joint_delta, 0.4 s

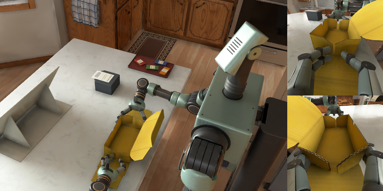R joints 18 12 72 80 -101 -4, 479 -116 960, -13 92 -37, 99 14 0, 126, tips 0 -80 142, 12 72 147, -12 69 145. L joints -2 16 94 85 -80 6, 449 110 959, 17 -93 -34, -98 -18 -1, 23, tips 0 24 143, 12 -18 145, -12 -15 144. Torso joints 814. Base. Camera 58 787 2073, 27 -69 -67, -91 -41 4

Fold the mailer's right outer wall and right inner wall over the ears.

R496499505497505502492t500520507i500489504m500479503 L505515491516491494505t500500502i500496502m500493502 B500500500
